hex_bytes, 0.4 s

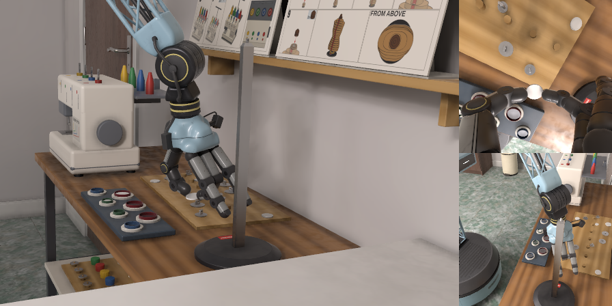R -59 357 1239, 12 99 12, 73 -1 -68, 24, tips 0 -26 158, 30 116 164, 0 21 160, -30 114 166. Camera 418, 1 21 98, 100 -4 0

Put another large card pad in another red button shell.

5156377A87F567584FDBE800800800800800800800800800800800800
